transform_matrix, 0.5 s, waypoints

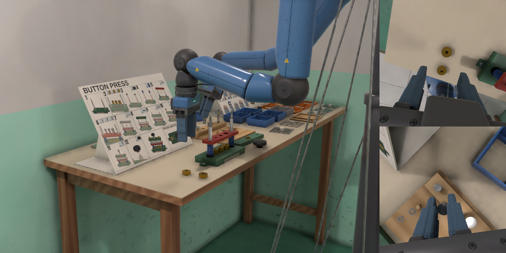R 635 -150 93, 18 30 -94, 86 -50 0, 19. L 392 259 132, 0 0 -100, 25 -97 0, 52. Base. Camera -460 1310 502, 60 -76 -25, -78 -62 0
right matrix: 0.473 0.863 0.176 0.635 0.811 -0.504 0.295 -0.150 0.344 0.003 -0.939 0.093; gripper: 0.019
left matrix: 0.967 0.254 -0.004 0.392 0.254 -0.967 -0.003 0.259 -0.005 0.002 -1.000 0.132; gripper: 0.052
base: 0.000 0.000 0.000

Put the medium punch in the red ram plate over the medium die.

right matrix: 0.534 0.822 0.196 0.495 0.774 -0.569 0.277 -0.020 0.340 0.004 -0.941 0.131; gripper: 0.009
left matrix: 0.967 0.254 -0.003 0.391 0.254 -0.967 -0.003 0.259 -0.004 0.002 -1.000 0.132
